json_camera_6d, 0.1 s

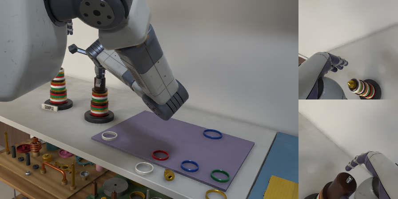R -193 -75 1139, -17 77 62, 19 -59 78, 79, tips 16 16 108, 22 88 126, 4 131 118, -15 128 112, -33 113 96. L -335 -260 1100, -7 94 32, -14 31 -94, 96, tips 15 12 123, 21 -106 124, 4 -106 125, -13 -107 122, -28 -104 102. Base. Camera 468, 7 -94 -32
{"right": {"position": [-0.193, -0.075, 1.139], "rotation": [-0.968, -0.245, 0.045, 0.186, -0.591, 0.785], "gripper": 0.079, "thumb": [0.016, 0.016, 0.108], "index": [0.022, 0.088, 0.126], "middle": [0.004, 0.131, 0.118], "ring": [-0.015, 0.128, 0.112], "little": [-0.033, 0.113, 0.096]}, "left": {"position": [-0.335, -0.260, 1.100], "rotation": [0.987, 0.113, -0.111, -0.141, 0.308, -0.941], "gripper": 0.096, "thumb": [0.015, 0.012, 0.123], "index": [0.021, -0.106, 0.124], "middle": [0.004, -0.106, 0.125], "ring": [-0.013, -0.107, 0.122], "little": [-0.028, -0.104, 0.102]}, "base": [0.000, 0.000, 0.000]}

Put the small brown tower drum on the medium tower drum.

{"right": {"position": [-0.187, -0.076, 1.138], "rotation": [-0.968, -0.245, 0.045, 0.186, -0.591, 0.785], "gripper": 0.079, "thumb": [0.016, 0.016, 0.108], "index": [0.022, 0.088, 0.126], "middle": [0.004, 0.131, 0.119], "ring": [-0.015, 0.128, 0.112], "little": [-0.034, 0.115, 0.094]}, "left": {"position": [-0.335, -0.260, 1.101], "rotation": [0.987, 0.113, -0.111, -0.141, 0.308, -0.941], "gripper": 0.096, "thumb": [0.015, 0.012, 0.123], "index": [0.021, -0.106, 0.124], "middle": [0.004, -0.106, 0.125], "ring": [-0.013, -0.107, 0.122], "little": [-0.028, -0.104, 0.102]}, "base": [0.000, 0.000, 0.000]}
